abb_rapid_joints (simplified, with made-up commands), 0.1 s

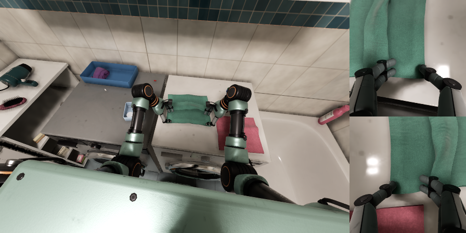R joints 21 -7 92 13 -109 3, 523 -117 870, 4 33 -94, 100 6 7, 48, tips 0 -33 145, 12 32 147, -12 32 146. L joints 14 -6 98 22 -103 12, 510 97 870, 12 -47 -88, -99 -9 -9, 48, tips 0 33 145, 12 -32 146, -12 -32 146. Torso joints 735. Base. Head 9 57. Camera 119 11 1483, 53 8 -84, 15 -99 0
T_ROB_R: MoveAbsJ [20.7,-7.2,91.8,13.4,-108.9,2.8], v10, fine, tool0;
T_ROB_R: g_MoveTo 47.9;
T_ROB_R: Set_thumb [0.0,-32.9,145.2];
T_ROB_R: Set_index [11.5,31.9,146.5];
T_ROB_R: Set_middle [-11.5,32.3,146.4];
T_ROB_L: MoveAbsJ [14.4,-6.0,98.1,22.4,-103.4,11.8], v10, fine, tool0;
T_ROB_L: g_MoveTo 48.0;
T_ROB_L: Set_thumb [0.0,33.0,145.1];
T_ROB_L: Set_index [11.5,-31.8,146.2];
T_ROB_L: Set_middle [-11.5,-32.4,146.4];
Set_torso [734.8];
Set_base [0.0,0.0,0.0];
Set_head [8.6,57.3];

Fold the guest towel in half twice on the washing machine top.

T_ROB_R: MoveAbsJ [20.7,-7.1,91.2,13.4,-108.4,2.7], v40, fine, tool0;
T_ROB_R: g_MoveTo 26.3;
T_ROB_R: Set_thumb [0.0,-21.3,145.2];
T_ROB_R: Set_index [11.5,19.7,146.5];
T_ROB_R: Set_middle [-11.5,20.3,146.4];
T_ROB_L: MoveAbsJ [14.3,-6.2,97.6,21.8,-102.9,11.3], v30, fine, tool0;
T_ROB_L: g_MoveTo 26.9;
T_ROB_L: Set_thumb [0.0,21.4,145.2];
T_ROB_L: Set_index [11.5,-20.2,146.3];
T_ROB_L: Set_middle [-11.5,-20.5,146.3];
Set_torso [733.9];
Set_head [8.4,57.3];
